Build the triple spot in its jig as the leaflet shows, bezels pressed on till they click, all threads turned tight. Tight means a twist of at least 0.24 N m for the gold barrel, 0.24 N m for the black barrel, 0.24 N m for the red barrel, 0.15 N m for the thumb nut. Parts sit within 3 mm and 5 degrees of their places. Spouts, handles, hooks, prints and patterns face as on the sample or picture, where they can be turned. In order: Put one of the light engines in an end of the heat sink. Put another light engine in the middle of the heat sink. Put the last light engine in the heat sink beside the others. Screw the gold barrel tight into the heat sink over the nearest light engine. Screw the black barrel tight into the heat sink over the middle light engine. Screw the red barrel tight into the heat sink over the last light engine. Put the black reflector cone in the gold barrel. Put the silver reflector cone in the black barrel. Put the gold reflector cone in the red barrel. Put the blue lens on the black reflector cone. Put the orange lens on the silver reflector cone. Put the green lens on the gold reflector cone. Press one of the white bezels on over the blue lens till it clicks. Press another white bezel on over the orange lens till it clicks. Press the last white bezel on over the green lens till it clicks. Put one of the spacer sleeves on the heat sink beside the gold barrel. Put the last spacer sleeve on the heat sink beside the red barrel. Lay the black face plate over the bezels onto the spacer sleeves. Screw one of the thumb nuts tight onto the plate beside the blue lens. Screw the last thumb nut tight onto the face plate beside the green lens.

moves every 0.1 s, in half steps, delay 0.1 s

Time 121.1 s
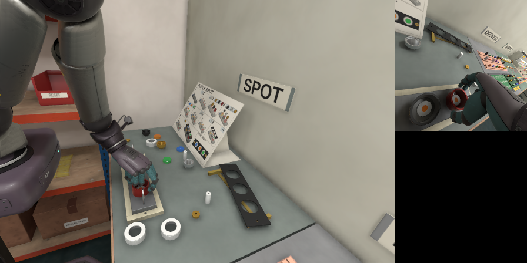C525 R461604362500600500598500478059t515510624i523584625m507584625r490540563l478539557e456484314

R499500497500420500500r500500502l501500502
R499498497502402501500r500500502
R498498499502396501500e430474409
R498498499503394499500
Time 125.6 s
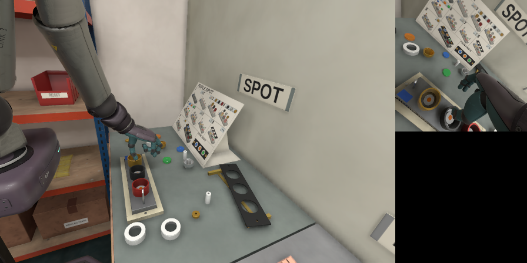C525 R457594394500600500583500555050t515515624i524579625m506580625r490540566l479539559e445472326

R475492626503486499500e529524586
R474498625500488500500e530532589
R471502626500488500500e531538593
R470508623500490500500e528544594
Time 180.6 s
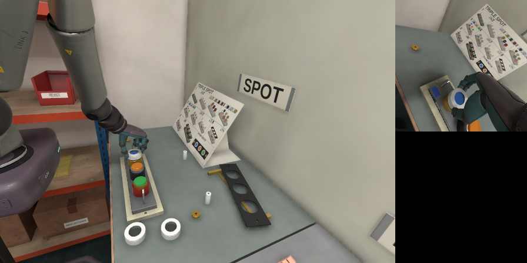C525 R445598398500600500562500579045t515517624i524576625m507577625r490542556l478542551e446472330

hold
R498502499
R498504499
R498506499
R498506499
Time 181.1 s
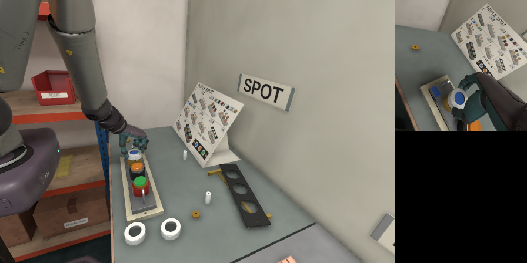C525 R445599398500600500562500579045t515517624i524576625m507577625r490542556l478542551e447472330

R499508497
hold
R499508497t505540487r500501499
hold
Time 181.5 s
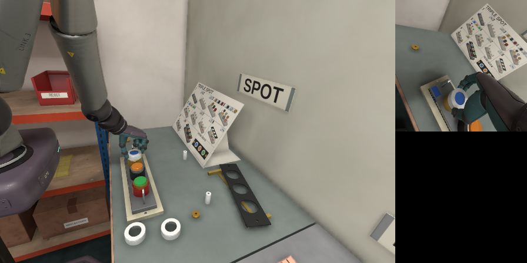C525 R445599398501600500562500579045t515517624i524576625m507576625r490543556l478542551e447473330

hold
R498510499
R498512499
R498514499
R499516497
Rt503540487m499480494
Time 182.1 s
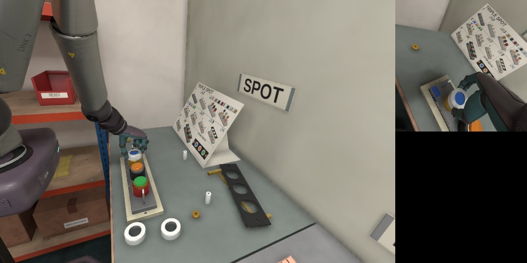C525 R445599398501600500562499579045t515516624i524576625m507576625r490543556l478542551e448473330

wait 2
R498506499t502521496i499490499m500490498
R498498499t501500500i500500501m500499500
R498496499t500498500i500502500m500502500
R499496497t500497500i500504500m500504500
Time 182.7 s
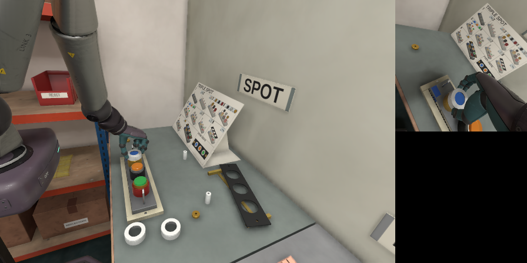C525 R445599398501600500562500579048t515514624i524577626m507577625r490543556l478542551e447473330

R499494497t500491500i500509500m500509500r500499502l500499501
R500488496t500493500r500498506l501498505
R503482486500504500500t500497500i500503500m500503500r500498506l501499504
R510476468500508500500t500501500r500497504l501498504
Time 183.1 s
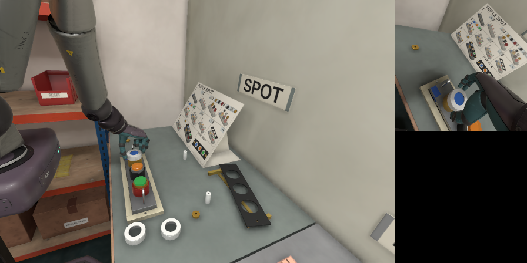C525 R445598398500600500562500579063t515507624i524585625m507585625r490541558l478540552e446472330

R526476437500516500500t500502500r500499505l501499504
R540480406500524500500t500501500r500501503l500500504e446472424
R551486384500528500500r500501503
R556492376500528500500
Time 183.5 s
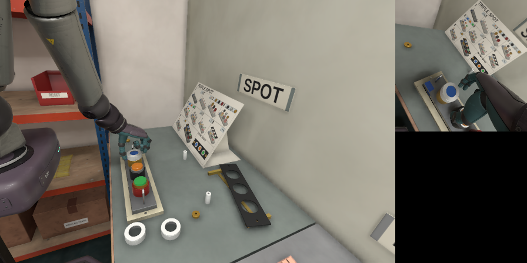C525 R450594387500600500569500572062t515508624i524584625m507585625r490540565l478539559e435466319

R557496374500526500500
R557502374500524500500
R553506373500522500500
R547514372500520500500
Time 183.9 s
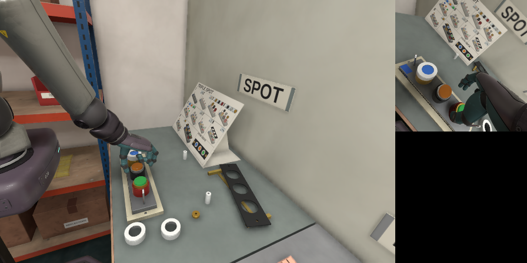C525 R460594366500600500580500561061t515508624i524584625m507585625r490540566l478539559e427466303

R537524371500518500500e464534394
R526532371500516500500e464544392
R515538377500514500500e461548395
R504538388498510499500e458546409
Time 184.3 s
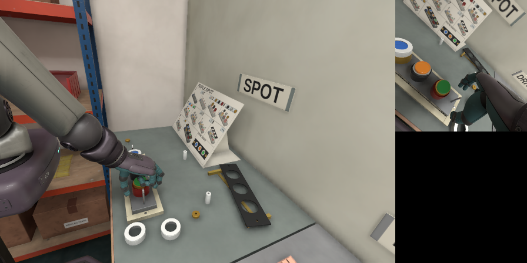C525 R467598344500600501585500552061t515508624i524584625m507585625r490540566l478539559e420472285

R497532413498506499500
R496522438498504499500
R496512466
hold
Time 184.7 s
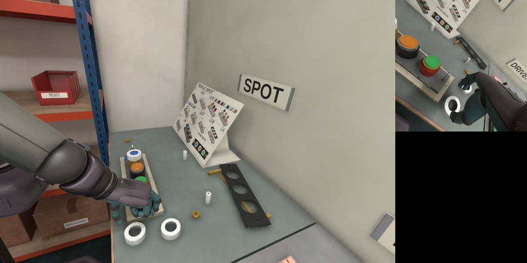C525 R466603329500600500587500549061t515508624i524584625m507585625r490540566l478539559e414478275

hold
R500500500
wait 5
R499500502
R499500504
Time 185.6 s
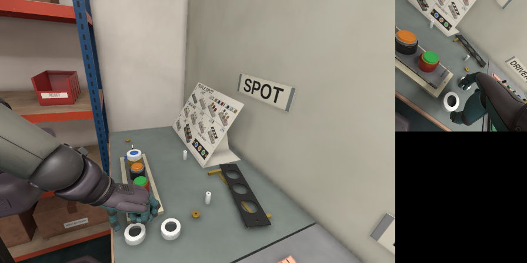C525 R466604328500600500588500548061t515508624i524584625m507585625r490540566l478539559e414478274

hold
R499500502
hold
hold
R500518500
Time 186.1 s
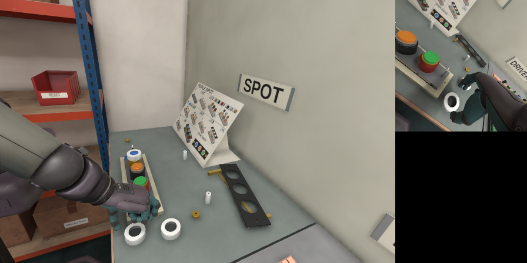C525 R466604328500600500588500548061t515508624i524584625m507585625r490540566l478539559e415478275

R497538501
R497554501
R497554501t500505500i500495500m500495500
R500540500
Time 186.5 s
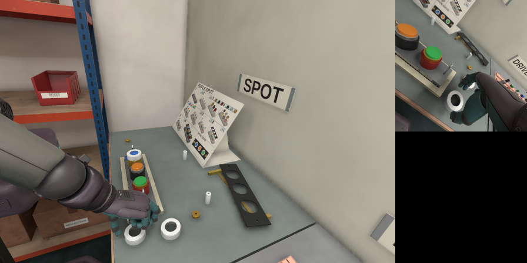C525 R466611328500600500588500548059t515509624i524583625m507583625r490540566l478539559e421486270

R499524502t500505500i500495500m500495500
Rt500504500i500495500m500495500
Rt500504500i500495500m500495500
Rt500499500i500495500m499500500
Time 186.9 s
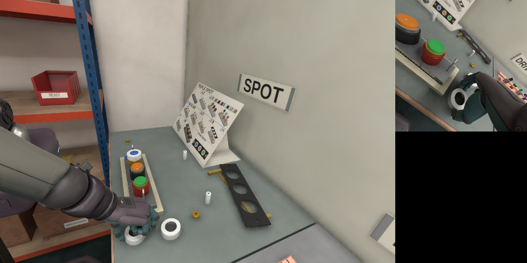C525 R466614329500600500588500548049t515514624i524577625m507578625r490540566l478539559e424489268

Rt500507499i499497499m500498499
Rt502523496i499491498m500490497r500500498l501500498
R498496499t503537490i498484496m500484495r500500497
R497478501t504539488i498481496m499482495r500500497l501500497
R495454507499500502500t504539487i498479495m499480494r500500497
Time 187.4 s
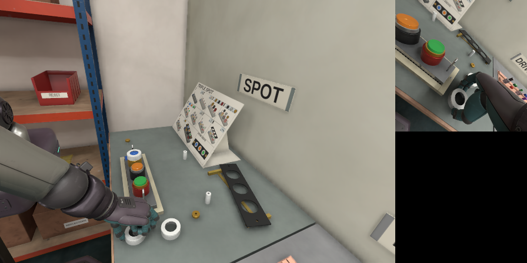C525 R466614329500600500588500548045t515517624i524576625m507577625r490540564l479539557e423488269

R489424517r500500497l501500498
R480406531498500506500t503539488r500500497l500500498
R471398549497500507500r500500497l500500498
R467404564496500509500
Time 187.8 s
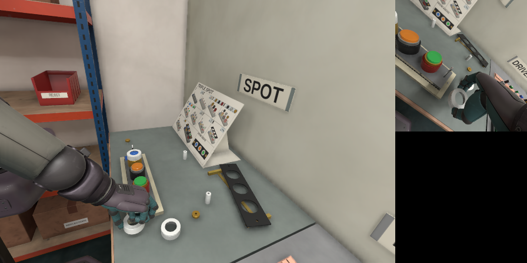C525 R464601332498600499588502548045t515517624i524575625m506577625r490540560l479540554e413471283

R467424581495500509500r500501497l500501498
R472446590495500509500
R478470590496500509500
R485488584497500507500r500501499l500501499e510474598
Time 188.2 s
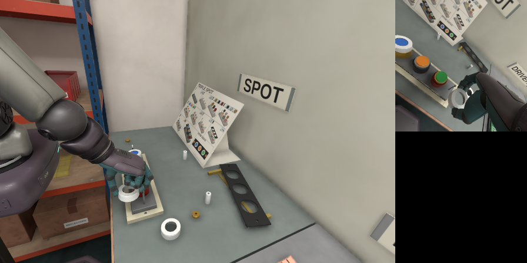C525 R459589345493600496587508548045t515517624i524575625m506577625r490541557l478541552e406457308

R490500577497500507500e521486581
R491504574498500506500e526492572
R492506572498500506500r499501499e526496568
R492508572498500506500e528498562
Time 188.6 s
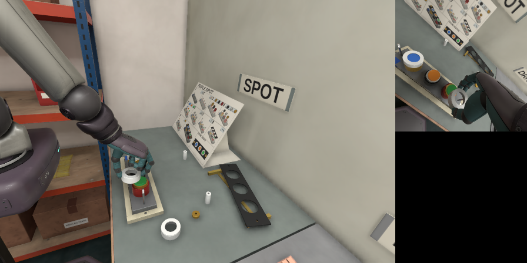C525 R457588358489599494587513548045t515517624i524575625m506577625r490542557l478541551e409455321

R492512572498500506500
R492514578498500506500
R490514582498500506500
R490512571498500506500
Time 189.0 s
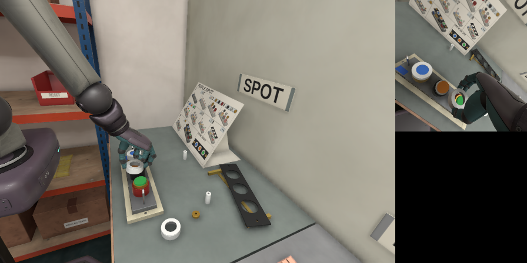C525 R456590371486599492587516547045t515517624i524575625m506577625r490542556l478541551e415456331

R492510555
R496506528499500502500
hold
hold
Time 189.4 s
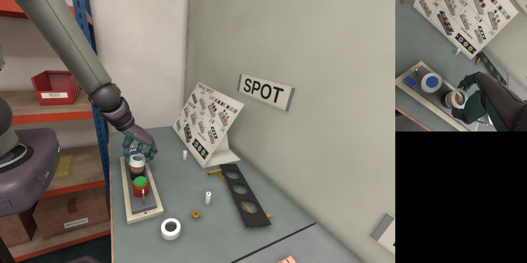C525 R455592380484598491586519547045t515517624i524575625m506577625r490542556l478541551e419457336

hold
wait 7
R499498497
hold
hold
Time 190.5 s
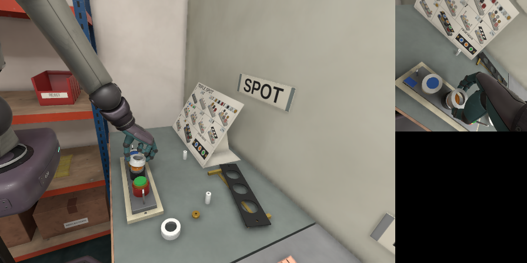C525 R455592380484598491586519547045t515517624i524575625m506577625r490542556l478541551e419457336

R499500497
R499508497
R500516500
R499520502
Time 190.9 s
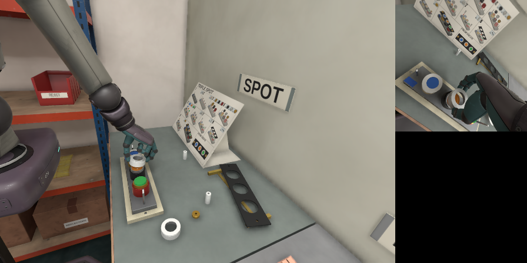C525 R454593380484598491586519548045t515517624i524575625m506577625r490542556l478541551e421458336

R499518502
R498514499
R498510499
R495506496
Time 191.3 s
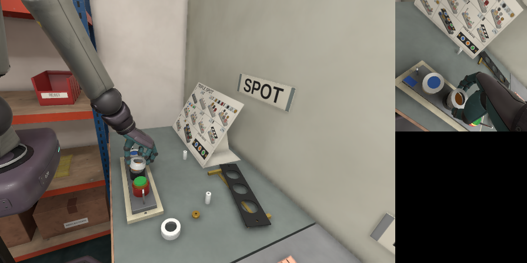C525 R454596380483598491586519547045t515517624i524575625m506577625r490542556l478541551e426460335

R492504493
R492504493
R494504493501500496500
R494506493504500489500
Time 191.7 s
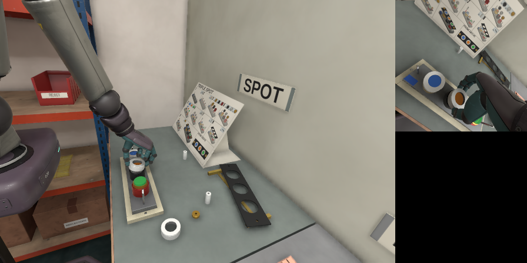C525 R454597380484598491586518548045t515517624i524575625m506577625r490542556l478541551e427461335

R494506493509500482500
R493506495513500477500
R494504498516500476500
R496502499512500481500
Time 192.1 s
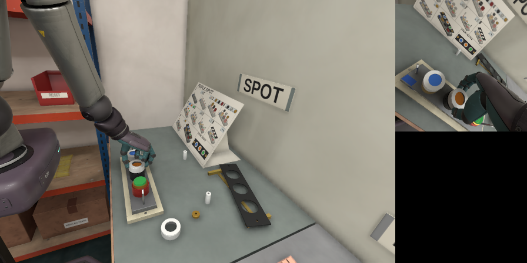C525 R453598379494600496587507548045t515517624i524575625m506577625r490542556l478541551e433463331

hold
hold
hold
hold
R501502498
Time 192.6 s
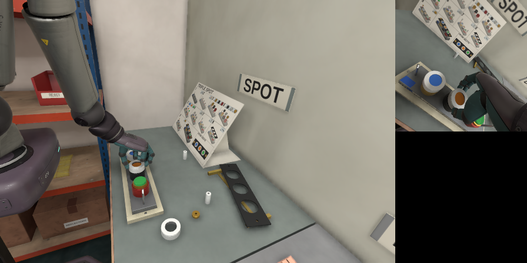C525 R453598380500600500588500548045t515516624i524575625m506576625r490542556l478541551e438467328

R500504500
R500506500
R498508499
R499510497
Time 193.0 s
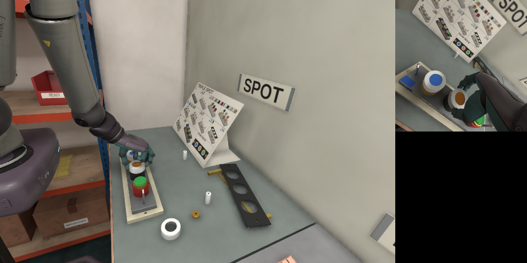C525 R453599380500600500588500548045t515516624i524575625m506576625r490542556l478541551e440467328

R499512497
R499514497
R499516497
hold
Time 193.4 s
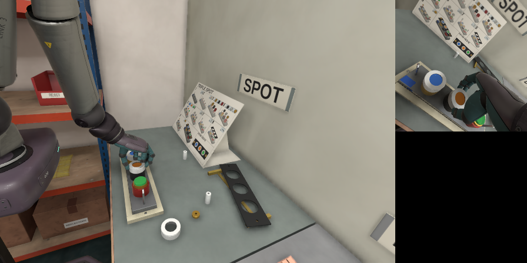C525 R453599380501600500588499548044t515516624i524575625m506576624r490542556l478541551e441468328

hold
hold
R499506497t501521496i499490498m500490498
R499498497t499500500i500499500m500499500
R499496497t500498500i500502500m500502500
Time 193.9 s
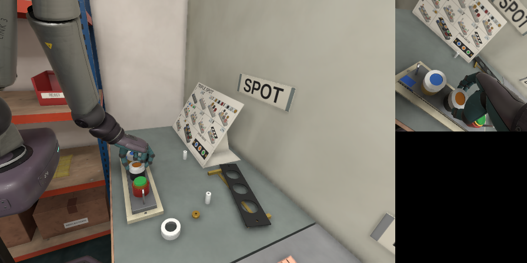C525 R453599380500600500588500548045t515515624i524575625m506576625r490542556l478541551e440468328

R499496497t500497500i500504500m500504500
R499494497t500491499i500510500m500510500r500499502l500500502
R499488497i499509500r501497503l500499504
R505480487t500497500i499504500m500503500r500499506l500499503
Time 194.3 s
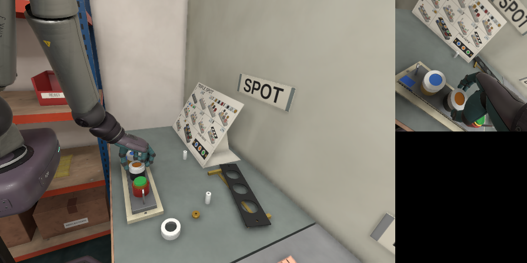C525 R454599380500600500588500548060t515508624i524583625m506584625r490541557l478541553e438467328

R513472473500502500500t500502500r500500504l501497504
R531468441t500503501r500499503l501498503
R546468415502504501500r500500502l501499504
R560472392500504500500r500500502l501500502
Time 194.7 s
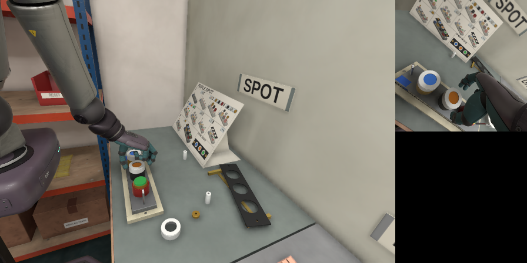C525 R457594374500600500588500548062t515508624i524585625m506585625r490539563l478538557e427461322

R566478384500504500500r500500502e441492413
R574488385500504500500m500500501r500500502l500501501e465508407
R577500388500504500500e490522404
R583522395500506500500e522540408
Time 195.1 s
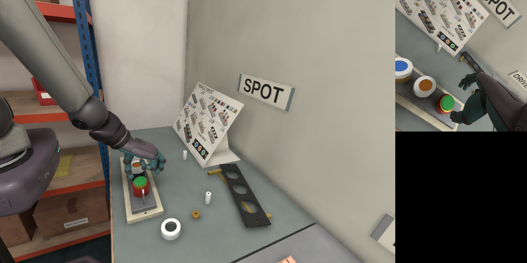C525 R468591355500600500589500546061t515509625i524585625m506585625r490540565l479539559e420461307

R582540403500506500500e544552414
R580554415500506500500e557562423
R571556427498506499500e555560435
R556548444498506499500
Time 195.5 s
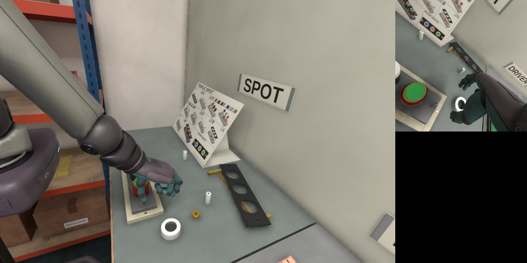C525 R482598339499600501590500543061t515509625i524585625m506585626r490540566l479539560e428471293

R538536461
R521520480
hold
R501500498
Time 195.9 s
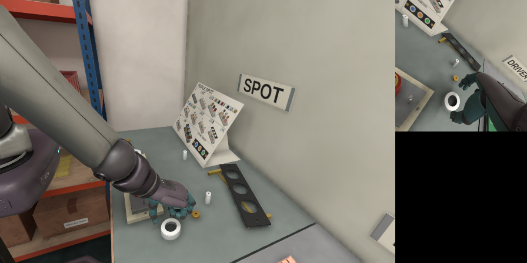C525 R489604333499600500591500541061t515509625i524585625m506585626r490540566l479539560e432476289

hold
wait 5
R499498504
hold
hold
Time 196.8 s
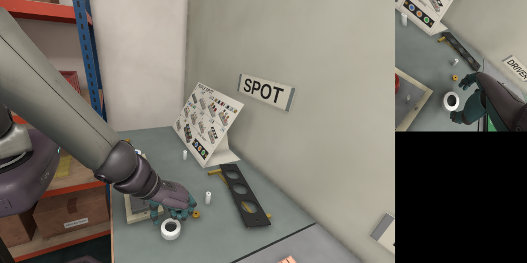C525 R489604333500600500591500541061t515509625i524585625m506585626r490540566l479539560e432476289

R498500499
hold
hold
R498518499
R497538501
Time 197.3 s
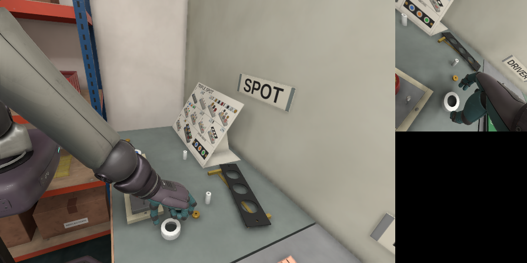C525 R489604333500600500591500541061t515509625i524585625m506585626r490540566l479539560e433476289

R497554501
R497554501t500504500i500494501m500495500
R498540499
R498522499t500504500i500495500m500495500
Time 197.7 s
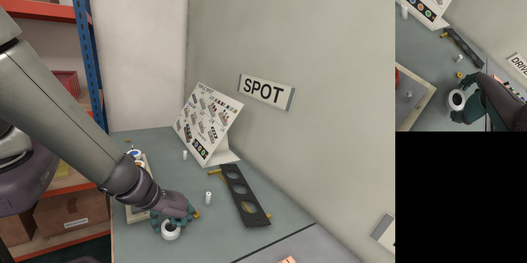C525 R489612333500600500591500541056t515511625i524582626m506582626r490540566l479539560e438482286

R498508499t500504500i500494500m500494500
Ri500494500m500494500
Rt500499500i500499500m500494500
Rt500508499i500496499m500497499
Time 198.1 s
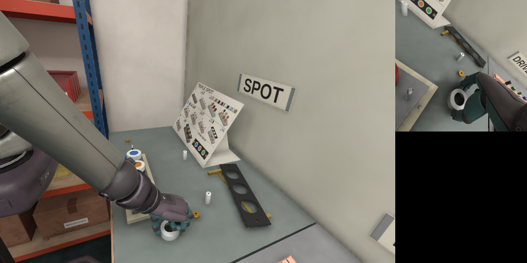C525 R489614333500600500591500541049t515512625i524576626m506576626r490540566l479539560e440485285

Rt502524496i499489498m500491497r500501498l500500498
R497496501t503538490i498482496m500485495r500500497l501500497
R495478509t504540488i498480495m499482494r500500497
R490454520499502502500t504541487i498477494m499479493r500500497l501501497
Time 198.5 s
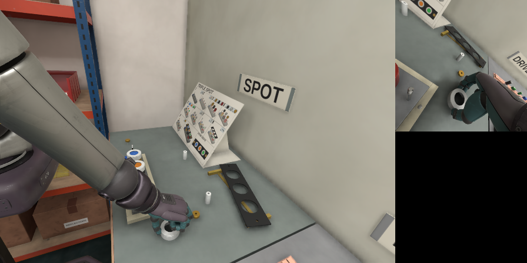C525 R489613333500600500591500541045t515516624i524575625m506575625r490540563l479539557e440484285

R479428543498500506500r500500497
R469414565496500511500r500500497l500500498
R458408582495500513500i497478494m500480493r500500497l500500498
R449412588493500512500
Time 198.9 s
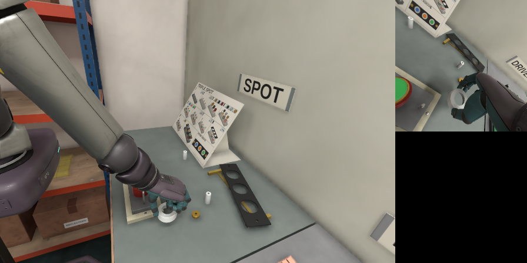C525 R485600342495600498591506541044t515516625i525574625m505575625r490540559l479540554e433469302

R440426584495500513500r500501498l500501498
R434444577495500513500
R426470566495500513500
R420492557495500513500r500501499l500501498
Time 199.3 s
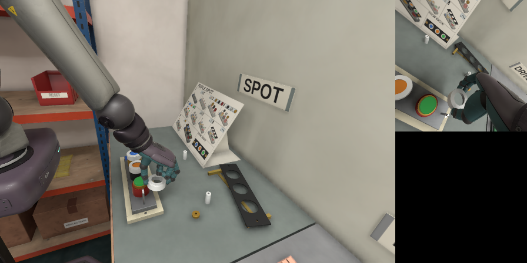C525 R474590356487599495591514540044t515516625i525575625m506575625r490541557l478541552e419457326

R427510540496500511500
R442516527497500507500
R465512512r499501499
hold
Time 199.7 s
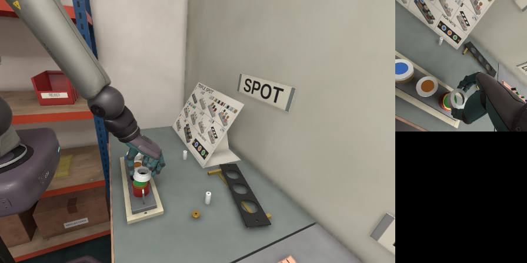C525 R463592362482598492590519539044t515516625i525575625m506575625r490542556l478542551e415456334

hold
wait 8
R499500497
hold
hold
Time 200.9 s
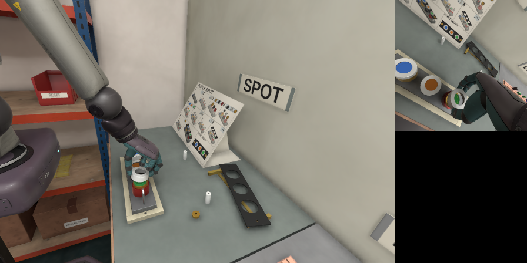C525 R462592362482598492590519540044t515516625i525575625m506575625r490542556l478542551e415456335

hold
R503508499
R504516501
R504522501
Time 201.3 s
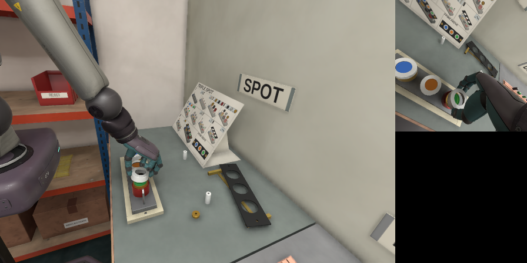C525 R463593362482598492590519540044t515516625i525575625m506575625r490542556l478542551e417457334

R502520501
R501516498
R499512497
R495506496
